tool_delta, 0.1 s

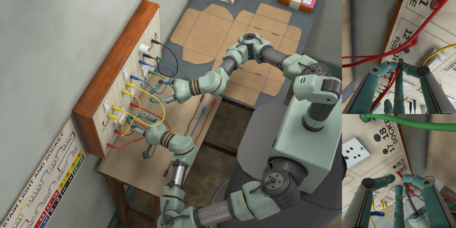R -69 1445 892, -95 30 -6, 21 48 -85, 20, tips 0 -18 146, 16 9 147, -15 9 147. L -150 1459 797, -83 12 55, -52 -56 -65, 4, tips 0 9 147, 10 -6 147, -8 -5 147. Base. Camera 1660, 0 87 49, 100 0 0

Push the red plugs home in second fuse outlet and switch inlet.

R500500500500500500501t500500500i500500500m500500500 L500501505500500500527t500473482i468519472m532519473
